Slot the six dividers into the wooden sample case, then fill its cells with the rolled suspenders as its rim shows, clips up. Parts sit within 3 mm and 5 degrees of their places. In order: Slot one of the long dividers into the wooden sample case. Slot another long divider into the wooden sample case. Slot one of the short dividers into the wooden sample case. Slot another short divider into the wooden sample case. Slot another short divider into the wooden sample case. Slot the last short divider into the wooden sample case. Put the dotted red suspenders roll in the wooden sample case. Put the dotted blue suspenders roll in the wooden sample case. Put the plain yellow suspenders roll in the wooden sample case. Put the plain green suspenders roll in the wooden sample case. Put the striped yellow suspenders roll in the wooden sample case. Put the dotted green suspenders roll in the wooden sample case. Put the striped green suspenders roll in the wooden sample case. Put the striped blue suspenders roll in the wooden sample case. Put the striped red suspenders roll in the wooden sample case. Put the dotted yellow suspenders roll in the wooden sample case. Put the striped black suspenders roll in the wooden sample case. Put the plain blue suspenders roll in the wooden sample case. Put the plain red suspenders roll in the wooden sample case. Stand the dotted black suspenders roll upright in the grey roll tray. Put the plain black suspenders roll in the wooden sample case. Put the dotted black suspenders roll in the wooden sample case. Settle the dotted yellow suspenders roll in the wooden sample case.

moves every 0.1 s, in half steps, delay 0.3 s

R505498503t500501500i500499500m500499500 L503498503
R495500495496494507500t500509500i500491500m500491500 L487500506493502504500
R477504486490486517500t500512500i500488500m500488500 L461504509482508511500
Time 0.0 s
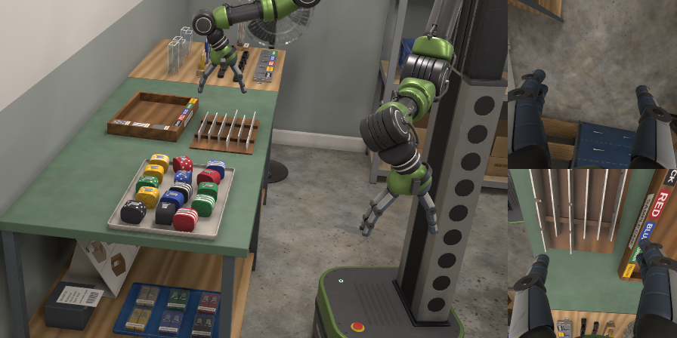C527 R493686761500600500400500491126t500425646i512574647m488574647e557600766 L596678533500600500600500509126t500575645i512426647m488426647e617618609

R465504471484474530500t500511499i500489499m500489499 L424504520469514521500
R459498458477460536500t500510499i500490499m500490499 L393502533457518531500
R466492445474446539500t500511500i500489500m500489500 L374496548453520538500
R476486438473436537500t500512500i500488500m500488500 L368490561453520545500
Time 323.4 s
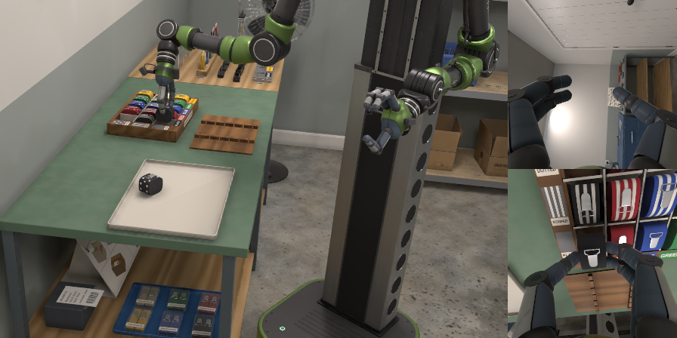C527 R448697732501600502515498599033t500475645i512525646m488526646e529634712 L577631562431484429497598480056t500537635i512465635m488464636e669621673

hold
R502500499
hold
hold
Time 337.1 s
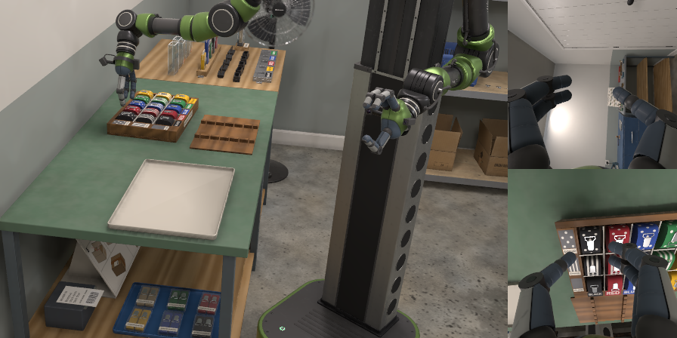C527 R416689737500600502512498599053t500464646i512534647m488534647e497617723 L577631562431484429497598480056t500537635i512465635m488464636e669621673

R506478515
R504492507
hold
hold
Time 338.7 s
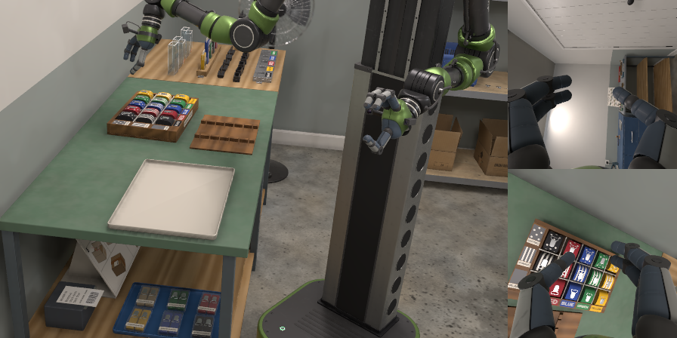C527 R418667755452586519463461584049t500467646i512534647m488533647e514627721 L577631562431484429497598480056t500537635i512465635m488464636e669621673

R508500543563416474500t500500501i500497500m500498500
R506502544557416465500t500503500m500498500
R506504544550414457500t500499500
R506506544544414450500m500500501
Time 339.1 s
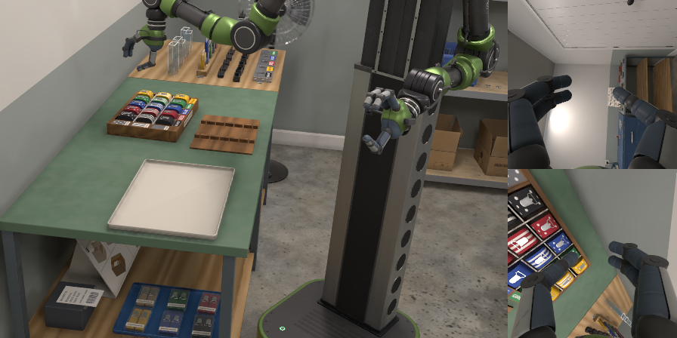C527 R419667763445580524429440536043t500470645i512531646m488530646e515628720 L577631562431484429497598480056t500537635i512465635m488464636e669621673

R506508544537412448500
R507508546531410448500
R507508546524408447500
R507510548519406449500
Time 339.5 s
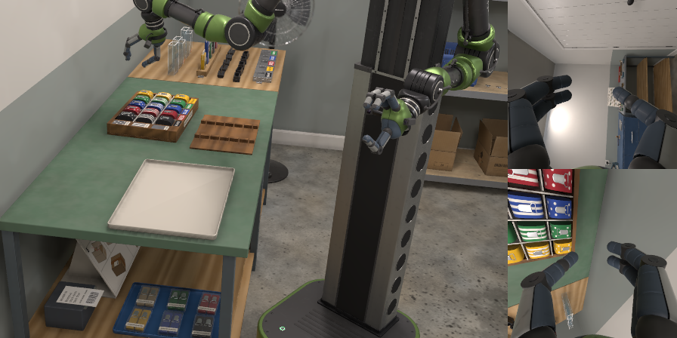C527 R420668771454586522412458479042t500470645i512529646m488529647e510625720 L577631562431484429497598480056t500537635i512465635m488464636e669621673

R509512552513404451500
R508514556507404452500
R509514560499404454500
R508514556493418460500
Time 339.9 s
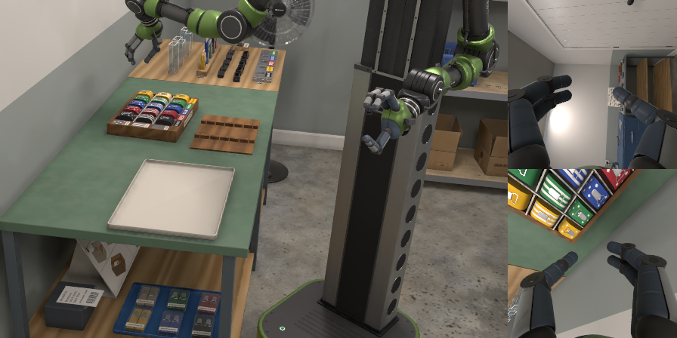C527 R421671778472595513429489430043t500470645i512529646m488530647e504621723 L577631562431484429497598480056t500537635i512465635m488464636e669621673

R508514550489434468500
R507512531492460479500
R504510515495480489500
hold
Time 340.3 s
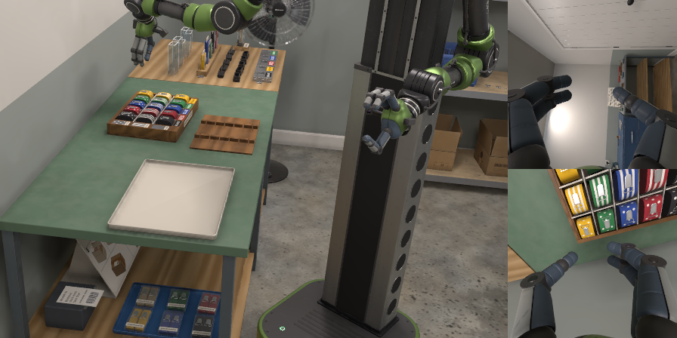C527 R422674788493600502473500404043t500470645i512529646m488530647e499616729 L577631562431484429497598480056t500537635i512465635m488464636e669621673

hold
hold
hold
hold
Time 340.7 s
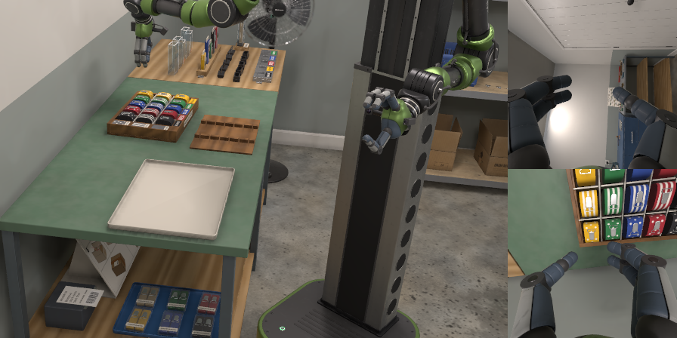C527 R423676791500600498486499401043t500470645i512529646m488530647e496613733 L577631562431484429497598480056t500537635i512465635m488464636e669621673

R504500499
R504508499e500510500 L502510499e502510499
R502524499e500526500 L504526499e502526499
R502544499e498542501 L504546499e500544500
R502558499e498550501 L504560499e500552500
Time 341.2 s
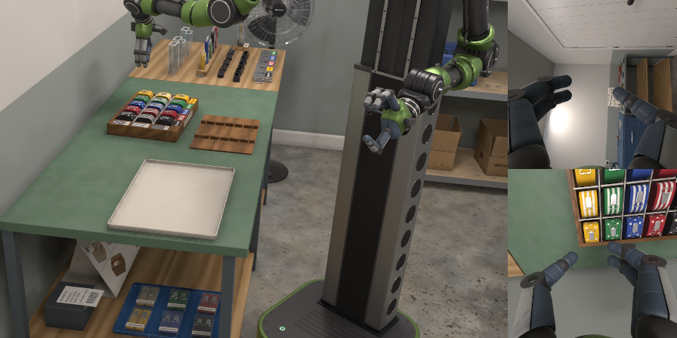C527 R423676791500600499486499401043t500470645i512529646m488530647e496613733 L577631562431484429497598480056t500537635i512465635m488464636e669621673

R502562499e498552501 L502564499e501554498
R502558499e498552501 L502562499e501554498
R502552499e500552500 L502554499e501554498
R502538499e500554500 L503540497e500554500
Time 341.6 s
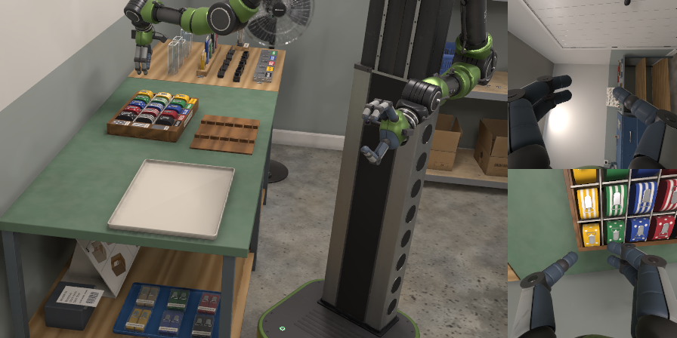C527 R423684791500600499486499401043t500470645i512529646m488530647e496618733 L577639562431484429497598480056t500537635i512465635m488464636e669626673

L503522497
R502506499
hold
hold
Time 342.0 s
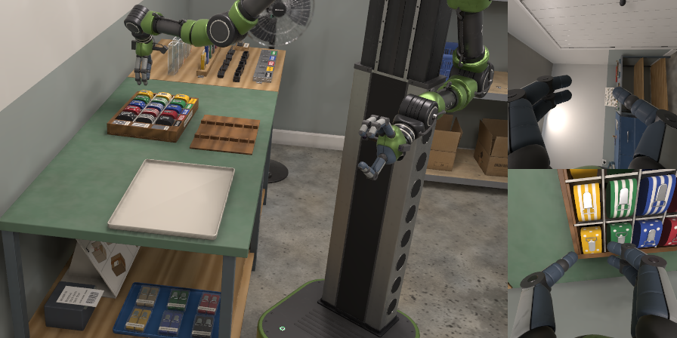C527 R423692791500600499486499401043t500470645i512529646m488530647e496628733 L577648562431484429497598480056t500537635i512465635m488464636e669635673

R502516499
R502530499
R503532497
R502522499
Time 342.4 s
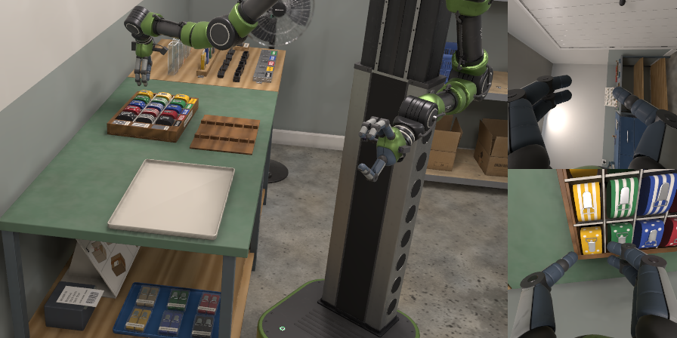C527 R423693791500600499486499401043t500470645i512529646m488530647e496630733 L577648562431484429497598480056t500537635i512465635m488464636e669638673

hold
hold
hold
R502506499501502502500t500503500i500497500m500497499
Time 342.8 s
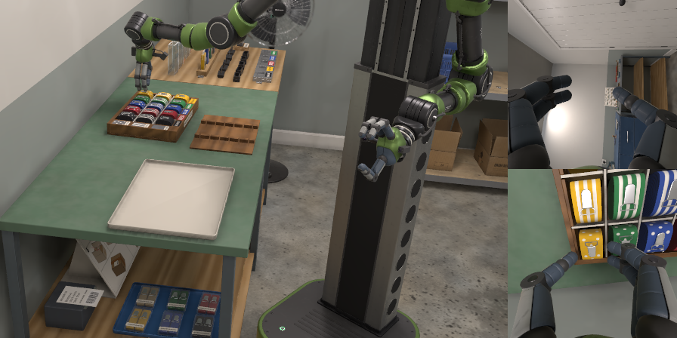C527 R423698791500600499486499401043t500470645i512529646m488530647e496629733 L577648562431484429497598480056t500537635i512465635m488464636e669638673

R502514499i500498500
R502522499500502500500i500498500m500497500
R502524499500502500500t500503500i500498500m500497500
R502522499t500500501i500501500m500501500
R502516499t500499500i500499500m500500501
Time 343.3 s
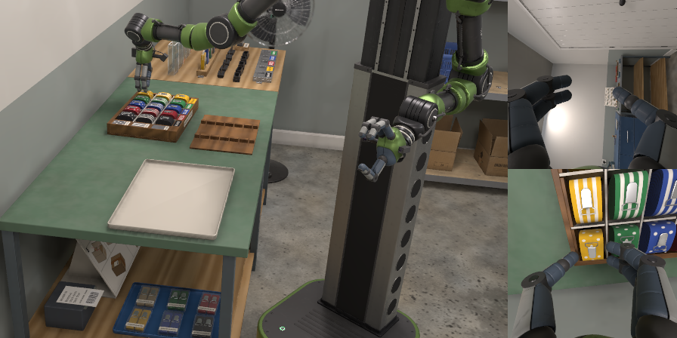C527 R423699791499600499485499401039t500472645i512528646m488528646e496629733 L577648562431484429497598480056t500537635i512465635m488464636e669638673

R502508499t500499500m500501500
R502504499m500499500
hold
hold
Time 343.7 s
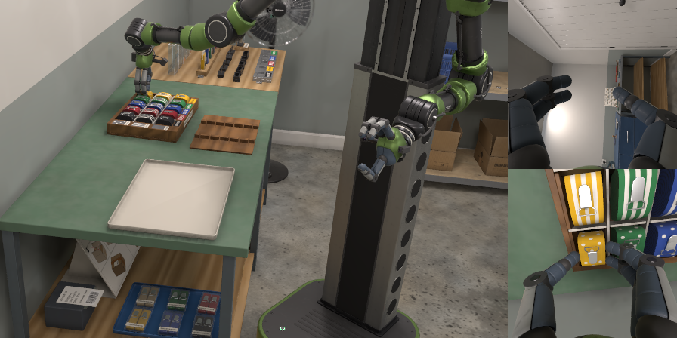C527 R423703791500600499484499401037t500472646i512527646m488527647e495628733 L577648562431484429497598480056t500537635i512465635m488464636e669638673

Rt500501500i500501501
L502500499
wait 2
Ri500501500m500495500
Ri500500499
Rt500502500i500499500m500499500
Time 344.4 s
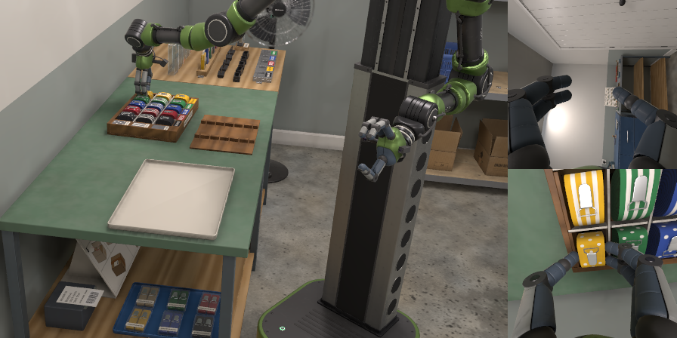C527 R423704791499600499484498401036t500472646i512526647m488526647e494628734 L577648562431484429497598480056t500537635i512465635m488464636e669638673

Rt500505499i500496500m500498499
Rt500509497i500494499m500496498
Rt500510497m500494498
R502496499i500493498m500493498
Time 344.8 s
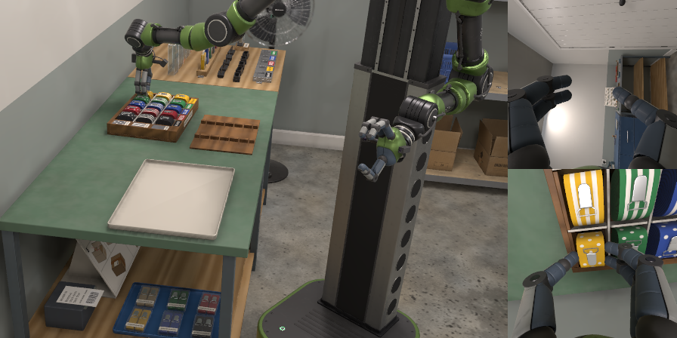C527 R423704791499600499484499401036t500472646i512525646m488525647e494628734 L577648562431484429497598480056t500537635i512465635m488464636e669638673

hold
R502492499
R504490499500498500500
R506490500
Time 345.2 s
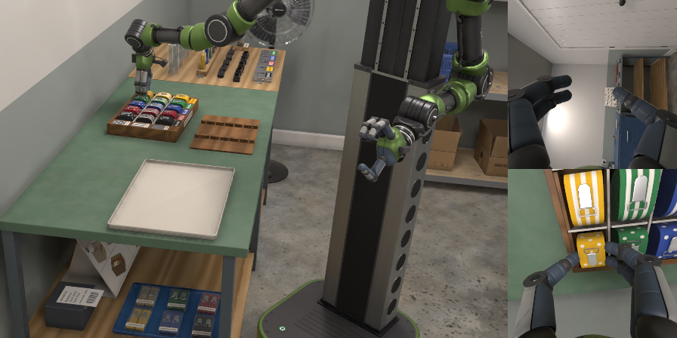C527 R423704791500600499484499401033t500474645i512525646m488525646e494628734 L577648562431484429497598480056t500537635i512465635m488464636e669638673

R508494500500496500500
R508500500
R506504498
R502504499
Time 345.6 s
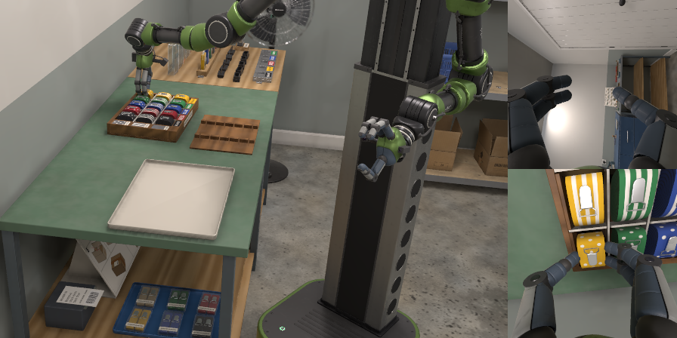C527 R423703791500600499485499401033t500474645i512525646m488525646e495628733 L577648562431484429497598480056t500537635i512465635m488464636e669638673

hold
hold
hold
Rt500506499i500495499m500495499
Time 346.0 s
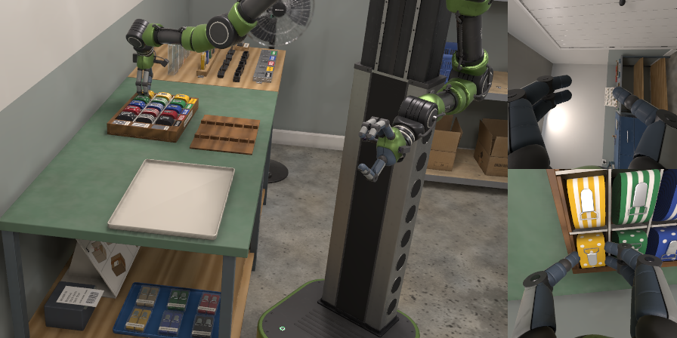C527 R424704791500600499486499401033t500474645i512525646m488525646e496629733 L577648562431484429497598480056t500537635i512465635m488464636e669638673

Rt500502500i500498500m500498500
Rt500499500i500501500m500501500
R504492499t500499500i500502500m500502500
R504486499i500501500m500501500
R502472499
R502462499
R502458499i500501500
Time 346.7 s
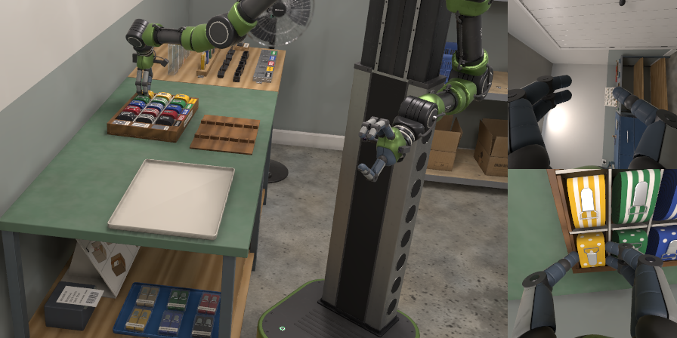C527 R424703791500600499486499401037t500472645i512526647m488527647e496629733 L577648562431484429497598480056t500537635i512465635m488464636e669638673

R502462499m500501500
R502472499t500499500
hold
hold
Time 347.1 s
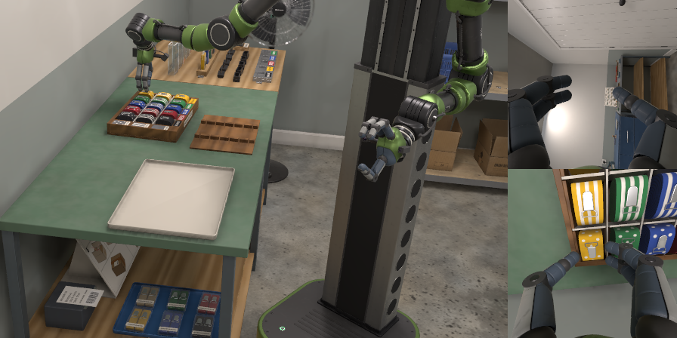C527 R424698791500600499486499401037t500472645i512527647m488527647e497630733 L577648562431484429497598480056t500537635i512465635m488464636e669638673

hold
hold
R512462499502500499500t500497500i500504500m500503500
R524426495t500488500i500512500m500512500
R541396490t500480500i500520500m500520500
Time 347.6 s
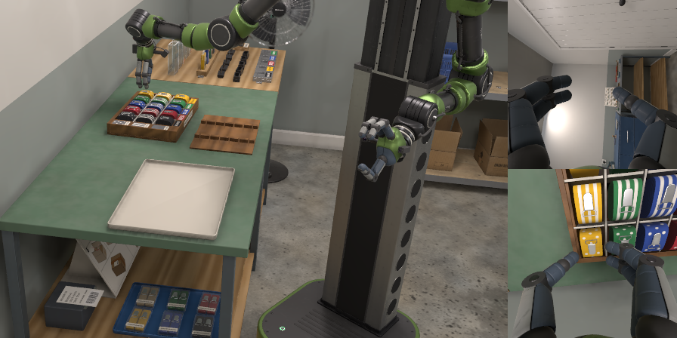C527 R424695791500600499486499401039t500471645i512527647m488527647e497630732 L577648562431484429497598480056t500537635i512465635m488464636e669638673

R556386484502500499500t500475500i500525500m500525500
R567396479t500480500i500520500m500520500
R571416473i500512499
R565450473
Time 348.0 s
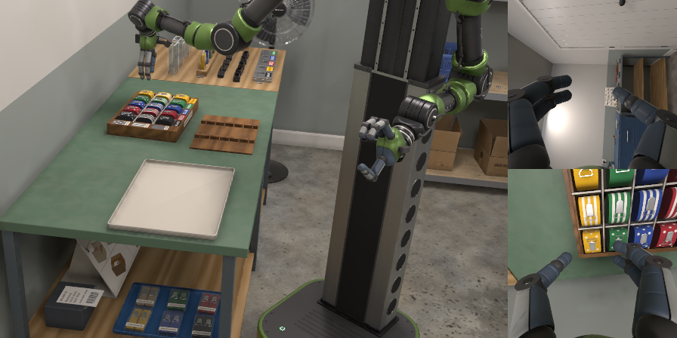C527 R428683790500600500486500401068t500457646i512542647m488542647e500633731 L577648562431484429497598480056t500537635i512465635m488464636e669638673

R552480477
R531496485
hold
hold
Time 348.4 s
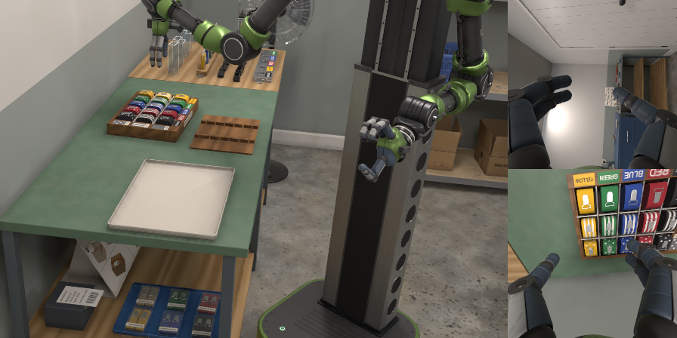C527 R439670786500600500486500401099t500441646i512557647m488557647e507639728 L577648562431484429497598480056t500537635i512465635m488464636e669638673

R504500499
hold
hold
hold
